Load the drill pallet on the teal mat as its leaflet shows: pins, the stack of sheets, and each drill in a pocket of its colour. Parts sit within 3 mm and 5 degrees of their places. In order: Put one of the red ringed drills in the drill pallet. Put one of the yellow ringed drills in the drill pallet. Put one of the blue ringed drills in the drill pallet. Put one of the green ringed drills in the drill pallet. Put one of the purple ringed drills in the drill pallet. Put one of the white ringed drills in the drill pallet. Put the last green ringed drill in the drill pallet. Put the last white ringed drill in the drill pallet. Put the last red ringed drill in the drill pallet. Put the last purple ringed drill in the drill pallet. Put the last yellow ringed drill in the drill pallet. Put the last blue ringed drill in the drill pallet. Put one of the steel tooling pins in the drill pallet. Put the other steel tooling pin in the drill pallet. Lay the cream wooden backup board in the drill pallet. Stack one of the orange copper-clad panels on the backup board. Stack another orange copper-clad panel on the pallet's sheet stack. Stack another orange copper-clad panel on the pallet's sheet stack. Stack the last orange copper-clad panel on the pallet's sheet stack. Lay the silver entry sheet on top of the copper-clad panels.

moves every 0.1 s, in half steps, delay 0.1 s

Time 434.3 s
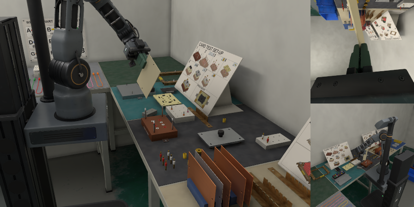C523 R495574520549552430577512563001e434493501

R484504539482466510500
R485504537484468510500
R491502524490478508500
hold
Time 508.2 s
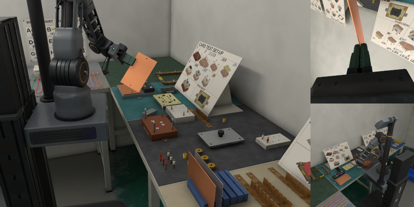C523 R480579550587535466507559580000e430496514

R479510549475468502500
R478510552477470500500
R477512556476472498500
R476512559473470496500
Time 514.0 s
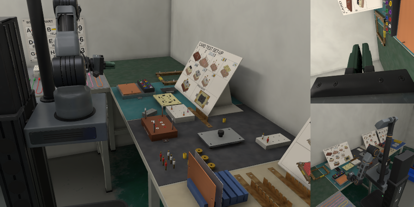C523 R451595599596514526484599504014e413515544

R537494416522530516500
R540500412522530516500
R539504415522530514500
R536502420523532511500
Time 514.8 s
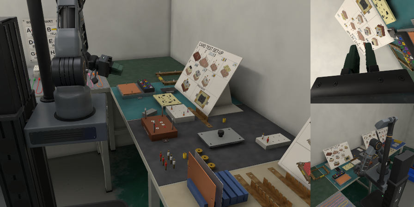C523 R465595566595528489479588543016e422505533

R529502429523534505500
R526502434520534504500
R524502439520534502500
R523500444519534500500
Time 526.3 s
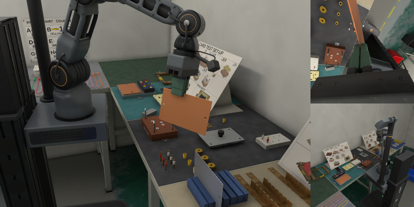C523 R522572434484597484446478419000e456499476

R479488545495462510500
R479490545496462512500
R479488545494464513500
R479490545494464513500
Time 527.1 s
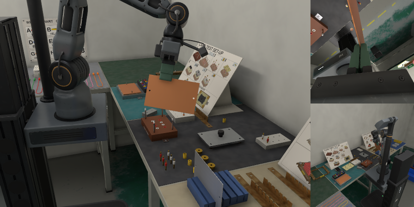C523 R513567454483592465503465406000e441493487

R482494540493464511500
R483496537493464511500
R483496537493464511500
R484494539493462511500
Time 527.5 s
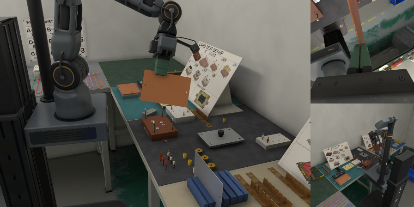C523 R509565462486589456530461413000e435492489

R484494539493462511500
R484496539493464511500
R486496539493464511500
R484496539493462511500
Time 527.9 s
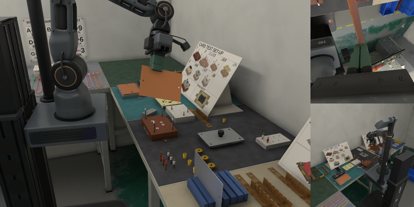C523 R506565470491586449553460425000e431492489

R484496539492464509500
R484496539492464509500
R486498539491464511500
R485498537491464510500
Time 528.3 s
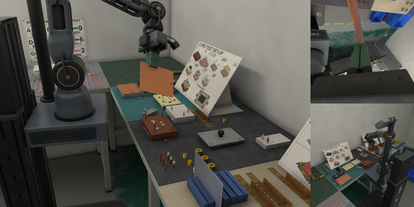C523 R502564479501582442576461447000e424492489

R486498534491464510500
R486498534489464510500
R489500535488464508500
R490502537488464508500
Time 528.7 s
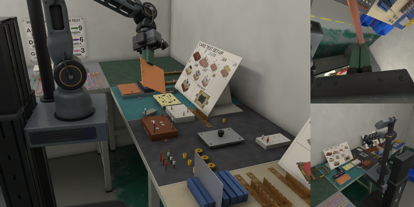C523 R500563486510578438588464469000e422492487

R487500536490464508500
R487500536489464510500
R487500536489464510500
R489500535488464508500
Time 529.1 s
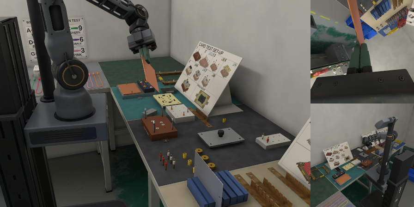C523 R497563494522573436595468496000e420492485

R487500536490464508500
R487502536489464510500
R488502538489464510500
R488502538486466507500
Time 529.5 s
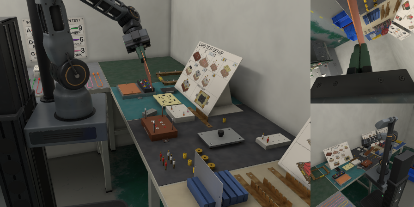C523 R494564502536569438593476527000e419492482

R488502538483466506500
R487504536483466506500
R488504538481466506500
R488504538481468506500
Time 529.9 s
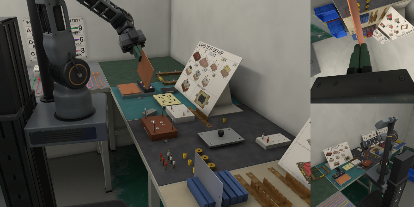C523 R492564509547564440585484549000e420492482

R488506540481466506500
R488504538481466506500
R488504538481466506500
R488504540481466506500
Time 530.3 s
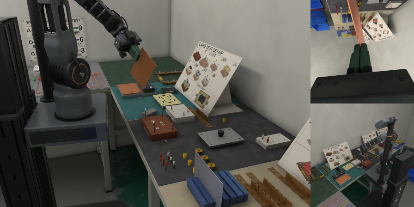C523 R489565518559558444571496570000e423492483

R488506538483468506500
R491504522491480503500
R496502508
hold
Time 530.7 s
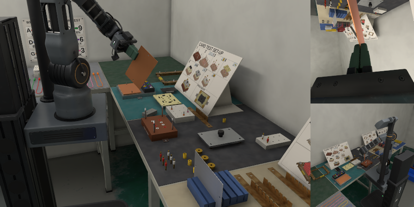C523 R486566525568555451555507583000e424492484

hold
R495502516492488503500
R490504533484474503500
R487506542478468503500
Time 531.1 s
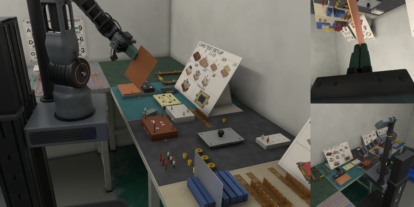C523 R486566527570554453550511586000e425492485

R485508543478468503500
R484508546475470502500
R484510546475470500500
R485510548475470500500
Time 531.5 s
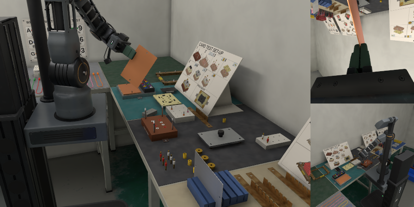C523 R482568536579547461529527592000e427492490

R484510546475470500500
R484510546475472500500
R483512548475472500500
R483512548475470500500
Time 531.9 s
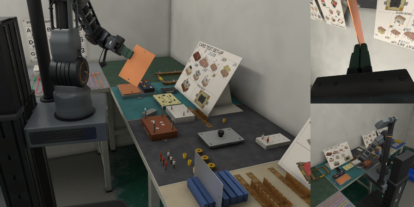C523 R478571548587540472507546588000e428493500

R482512546474470498500
R482512546474472498500
R481514551474472498500
R481516555472472497500
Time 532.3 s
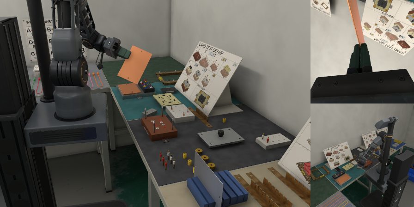C523 R475573556592535482492560579000e427494506

R480518558470472493500
R478520560472474493500
R476520559472474493500
R476520559472474493500
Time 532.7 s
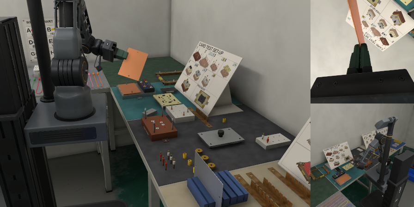C523 R470577570596528495481578560000e425498519

R478520558472474493500
R478520558472474493500
R478522558471474491500
R475526562473476488500
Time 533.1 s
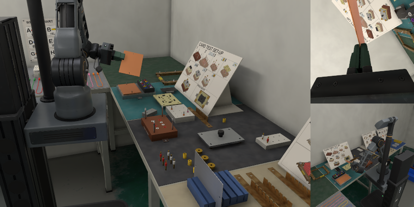C523 R465581581597523506476588541000e423501526

R471532569472476486500
R470534574472476486500
R471534571472476486500
R474536566472476486500
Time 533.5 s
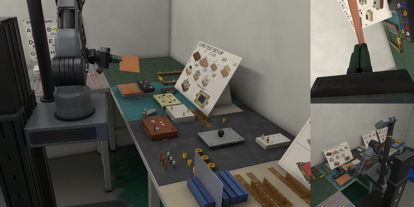C523 R459588595597516519480596519000e419509537

R476542561474476486500
R481558555479480488500
R486572547484486491500
R494590532
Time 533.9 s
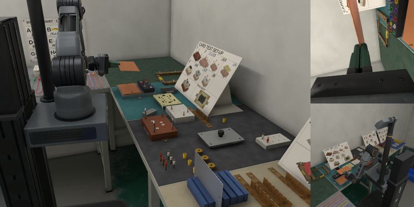C523 R454601609594511532489599498000e415522550

R502604518497496499500
R507600508
R507586502
R504564501
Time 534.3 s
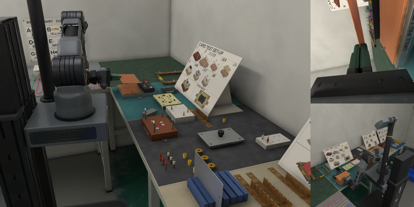C523 R455621611594511533490599496000e414538560

R502542499
R502522499
hold
R500502500
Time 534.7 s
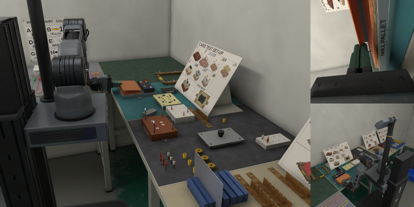C523 R455627611594511533490599496000e414543562

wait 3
R499500498
R497500499
R497502499
R497506499
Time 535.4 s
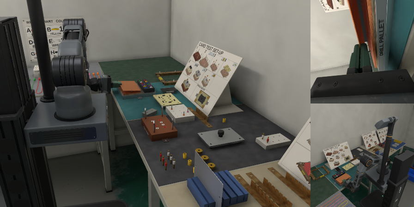C523 R455627611594511533490599496000e414543562

R499508498
R500508500
R500506500
hold
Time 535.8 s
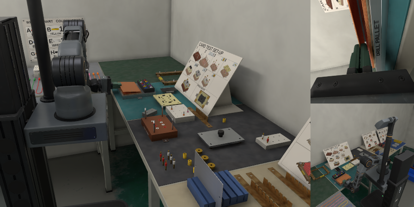C523 R455629611594511533490599496000e414545562

hold
hold
hold
R500500500500500500510
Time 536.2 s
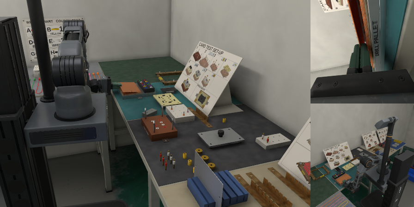C523 R455629611594511533490599496000e414545562

R500500500500500500507
hold
R497498499
R492498496
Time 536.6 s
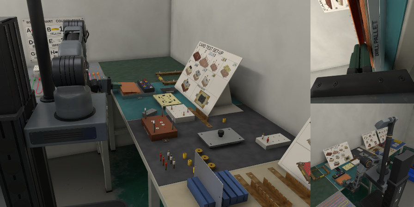C523 R455629611594511533490599496004e414545562

R488498496
R485500494
R484500495
R480488492
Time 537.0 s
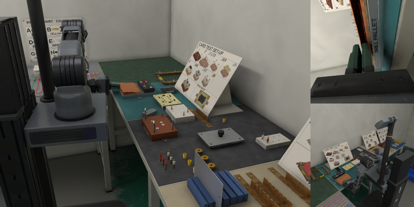C523 R452628610594511533490599496005e412544562

R476464491
R478434491
R485408494
R495394491
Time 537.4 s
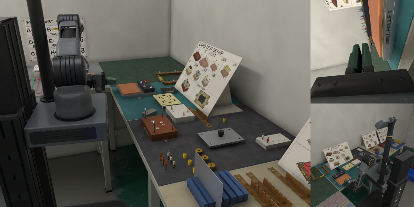C523 R448616608594511533490599496005e410534557

R501390485
R513402464496508501511
R525426438489518504500
R537458418483524506500
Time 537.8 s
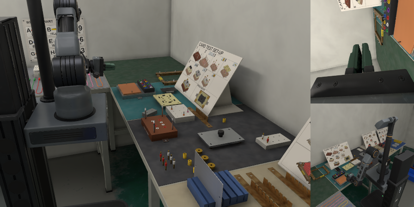C523 R450596601595513528488599493005e413517545

R546482400479528507500
R550498392480530509500
R550502392482532510500
R549502395484534510500
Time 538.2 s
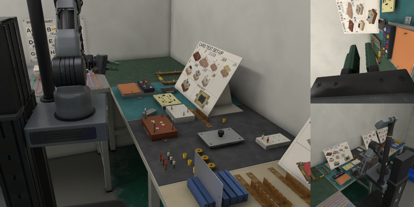C523 R460594580597522507480596483016e418509537

R548504393486536509500
R546504393486538509500
R545504396489538510500
R542502401491538510500
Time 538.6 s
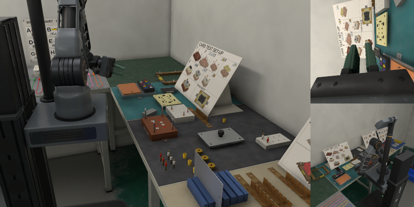C523 R469594558594528480469593481016e424504531

R537502411495538510500
R532502421497540510500
R531504424499540509500
R529504425501540508500
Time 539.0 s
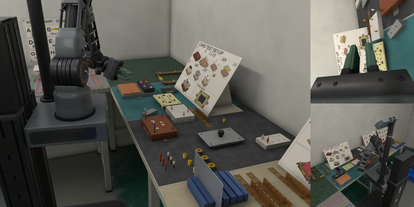C523 R476594543584532457459590487016e429502528

R528502427501540508500
R527500430501538508500
R525500432500538506500
R522502435502538506500
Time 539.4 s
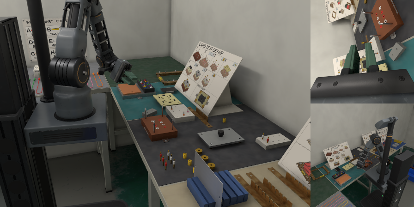C523 R482595528567537436452588500016e436501524

R520502440506538504500
R519500445508538504500
R520500447509538501500
R519502449509538501500
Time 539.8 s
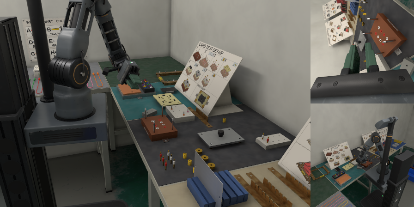C523 R487595514543543421452586520016e444500518

R517502450510538503500
R519500449508538504500
R519500449508538504500
R517502450509538501500
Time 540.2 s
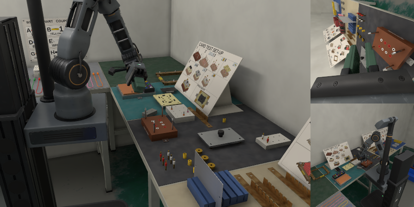C523 R490595503519548415458583538016e450499513

R517502450509536501500
R519500449508536499500
R519502451509536497500
R519502451511538496500
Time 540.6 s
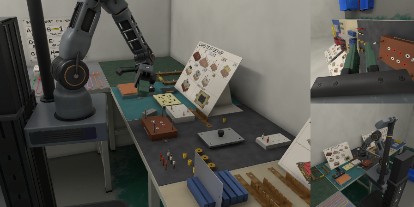C523 R494596493496554416471580553016e455499508

R521502449513538495500
R521500449513536494500
R521500451511534494500
R520502453511536494500
